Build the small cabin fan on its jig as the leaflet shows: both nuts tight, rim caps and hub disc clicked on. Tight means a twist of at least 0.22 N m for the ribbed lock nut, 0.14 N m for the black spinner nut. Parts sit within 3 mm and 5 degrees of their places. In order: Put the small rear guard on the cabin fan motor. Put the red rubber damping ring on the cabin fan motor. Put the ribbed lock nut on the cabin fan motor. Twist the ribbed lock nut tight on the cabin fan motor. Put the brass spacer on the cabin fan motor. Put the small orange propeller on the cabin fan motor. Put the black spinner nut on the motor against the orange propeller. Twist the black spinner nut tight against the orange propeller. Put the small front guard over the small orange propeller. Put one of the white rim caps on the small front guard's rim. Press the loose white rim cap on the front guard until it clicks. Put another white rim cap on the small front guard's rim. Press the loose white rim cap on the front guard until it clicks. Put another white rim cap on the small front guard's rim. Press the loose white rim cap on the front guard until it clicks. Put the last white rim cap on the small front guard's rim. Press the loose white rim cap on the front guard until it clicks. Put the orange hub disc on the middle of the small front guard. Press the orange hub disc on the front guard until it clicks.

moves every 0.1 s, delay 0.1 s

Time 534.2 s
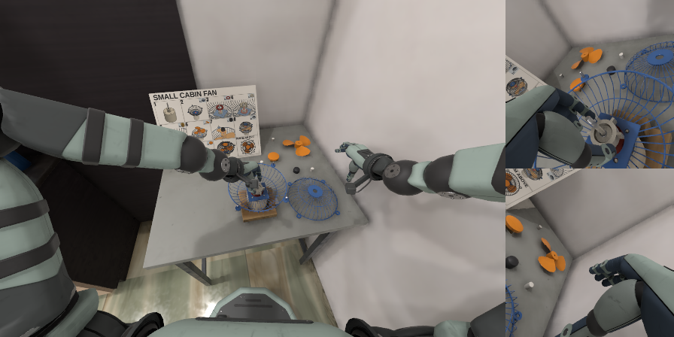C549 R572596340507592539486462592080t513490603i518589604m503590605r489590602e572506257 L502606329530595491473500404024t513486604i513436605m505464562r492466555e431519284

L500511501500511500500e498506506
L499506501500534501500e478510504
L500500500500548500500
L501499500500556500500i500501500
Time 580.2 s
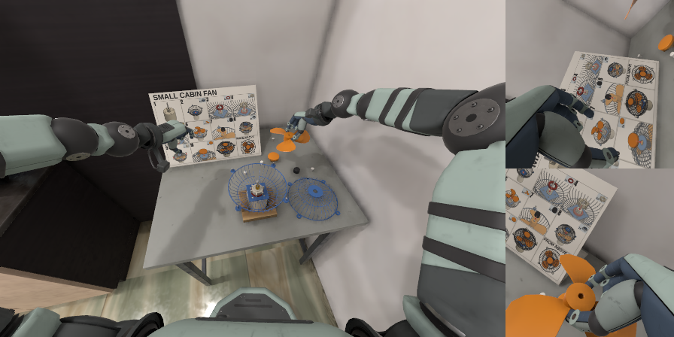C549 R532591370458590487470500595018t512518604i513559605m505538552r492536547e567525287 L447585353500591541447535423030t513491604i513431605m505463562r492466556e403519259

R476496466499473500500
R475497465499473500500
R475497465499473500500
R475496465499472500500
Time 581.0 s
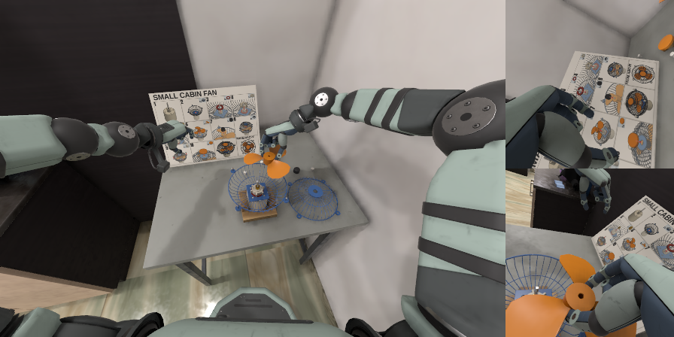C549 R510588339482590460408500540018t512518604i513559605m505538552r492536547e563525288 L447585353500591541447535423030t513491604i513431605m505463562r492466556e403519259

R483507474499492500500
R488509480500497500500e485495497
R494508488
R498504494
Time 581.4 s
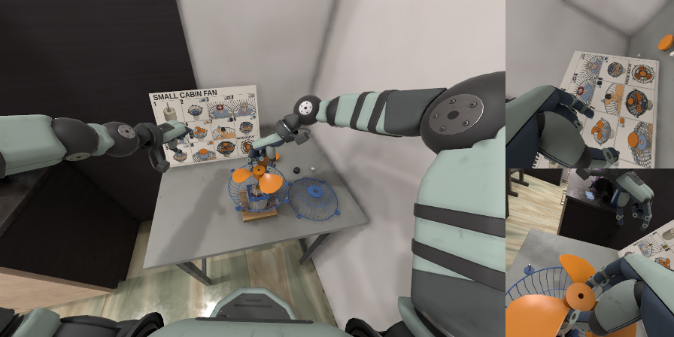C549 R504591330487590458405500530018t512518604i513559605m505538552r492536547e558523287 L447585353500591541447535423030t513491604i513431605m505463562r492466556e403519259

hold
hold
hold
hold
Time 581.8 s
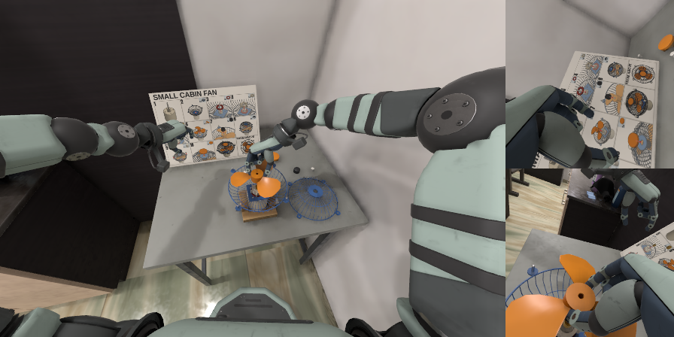C549 R503592328487590458405500530018t512518604i513559605m505538552r492536547e557522286 L447585353500591541447535423030t513491604i513431605m505463562r492466556e403519259

hold
R500499500
R500499501
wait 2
Rt503518496r500501500
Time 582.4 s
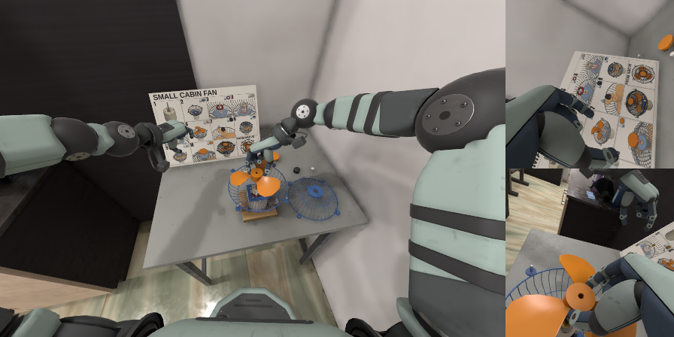C549 R503592329487590458405500530018t512518604i513559605m505538552r492536547e557523287 L447585353500591541447535423030t513491604i513431605m505463562r492466556e403519259

R501500498
R503503499500500502500
R505506500
R504505500499500502500
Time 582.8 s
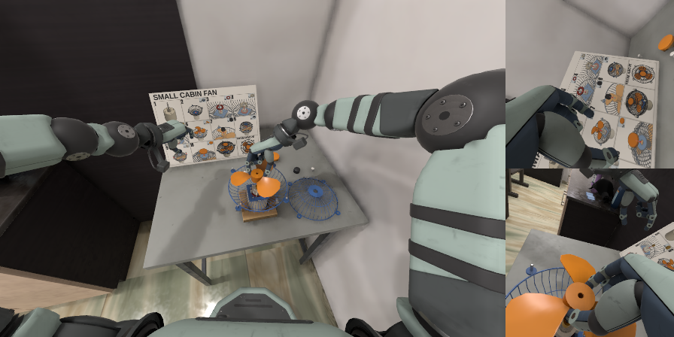C549 R504594329486590458405499530018t513518604i513559605m505538552r492537547e558523287 L447585353500591541447535423030t513491604i513431605m505463562r492466556e403519259

R502502499
hold
hold
hold
R501500499501500500500
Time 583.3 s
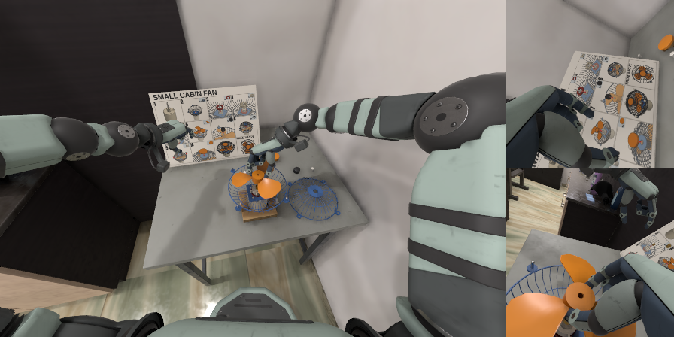C549 R504594329485589457405498530018t514518604i513559605m505538552r492537547e558524288 L447585353500591541447535423030t513491604i513431605m505463562r492466556e403519259

R501502499501500501500
R501503499
R501504499
R501505499
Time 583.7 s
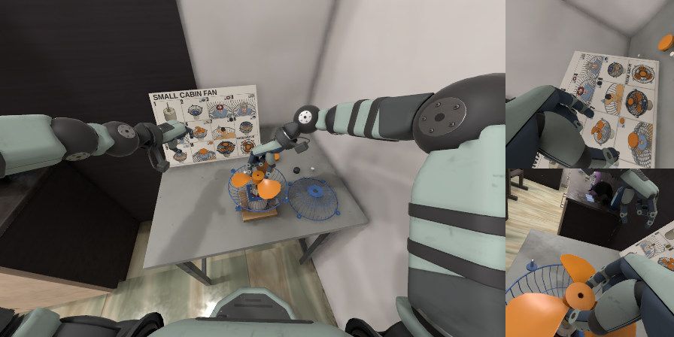C549 R504595329484589458405497530018t514518604i513559605m505538552r492537547e558524288 L447585353500591541447535423030t513491604i513432605m505463562r492466556e403519259

R501505499
R501505498
R500505498
R500505498
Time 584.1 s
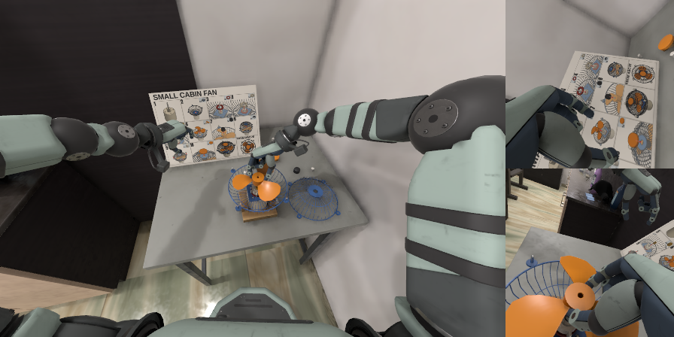C549 R504598329484589458405497530018t513518604i513559605m505538552r492537547e558525289 L447585353500591541447535423030t513491604i513431605m505463562r492466556e403519258

R501505498
R501504498
R501505498
R501505498
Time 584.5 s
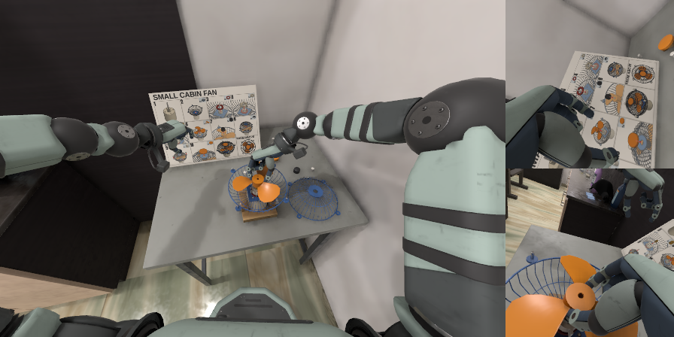C549 R504600329484590458405497530018t513518604i513559605m505538552r492537547e557526290 L447585353500591541447535423030t513491604i513431605m505463562r492466556e403519258

R500505498
R500505498
R501505498
R501505498
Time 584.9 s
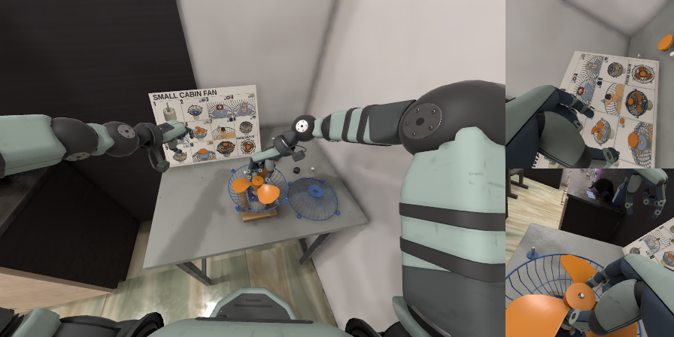C549 R504602329484589458405497530018t513518604i513559605m505538552r492537547e557527290 L447585353500591541447535423030t513491604i513431605m505463562r492466556e403519258

R500505498
hold
R501499499
R501499498
hold
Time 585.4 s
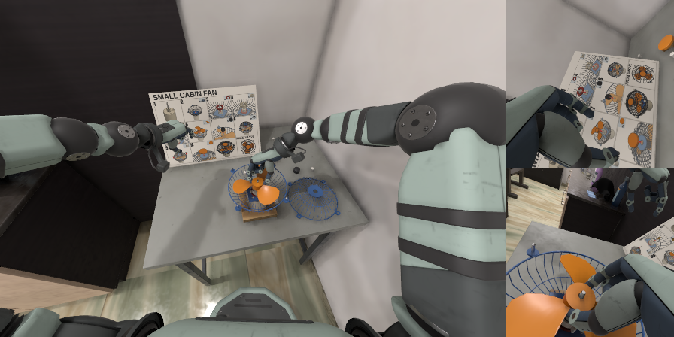C549 R504603330484589458405497530018t513518604i513559605m505538552r492537547e557527291 L447585353500591541447535423030t513491604i513431605m505463562r492466556e403519258

Rt501518495
hold
hold
Rt502517496
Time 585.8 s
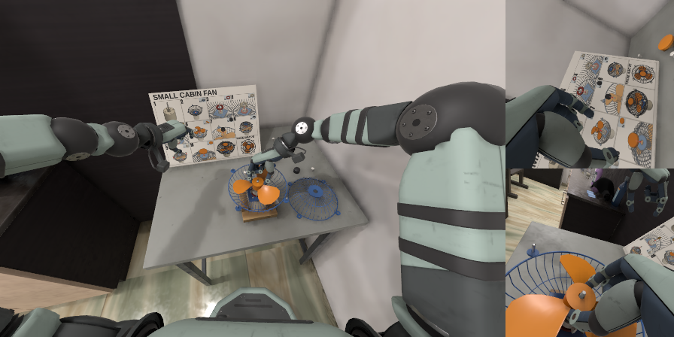C549 R504603329484589458405497530018t512518604i513559605m505538552r492537547e557527291 L447585353500591541447535423030t513491604i513432605m505463562r492466556e403519258

Rt501508499i501492499
Rt501500500i500500501
Rt500499500i500501500
hold
R500500498t500499500i500500499
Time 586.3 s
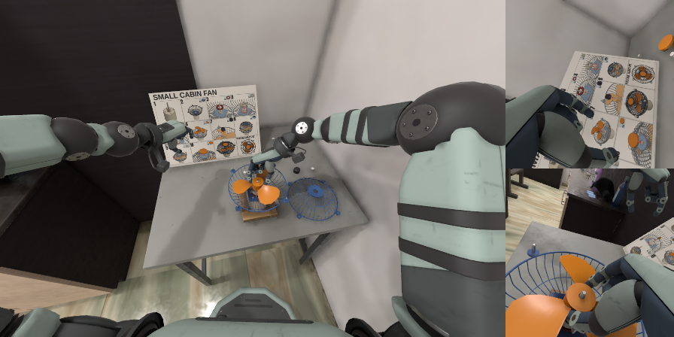C549 R504603329484589458405497530021t512516604i513561606m505538552r492537547e557527291 L447585353500591541447535423030t513491604i513431605m505463562r492466556e403519258

Rt500498500i500501500
Rt501497500i500502500
Rt501499500i500501500
R501495499t501496500i500504500
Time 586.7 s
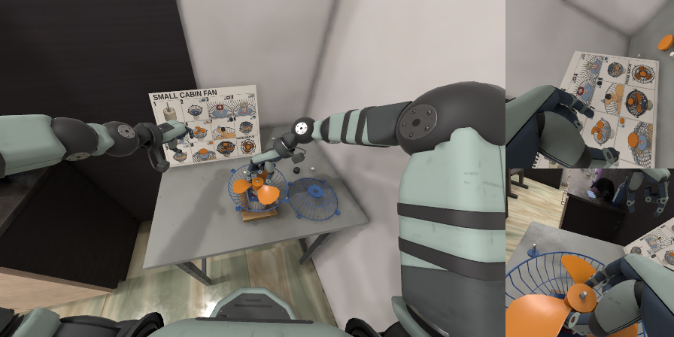C549 R504603329484589458405497530024t512514604i513563606m505538552r492537547e557527291 L447585353500591541447535423030t513491604i513431605m505463562r492466556e403519259

R501488499t501493500i500508500m500499504r500499504
R501481499i500507500m500498506
R501477499t500497500m500500506r500499504
R501481499i500501500m500500505r500499504
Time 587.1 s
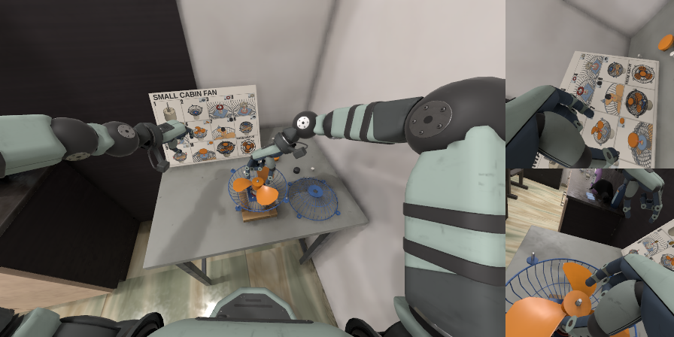C549 R504598329484589458405497530032t513508604i513569606m505537557r492536550e557526289 L447585353500591541447535423030t513491604i513431605m505463562r492466556e403519259

R501491499m500500504r500499504
R501498499m500499503r500499504
hold
Rm500500501
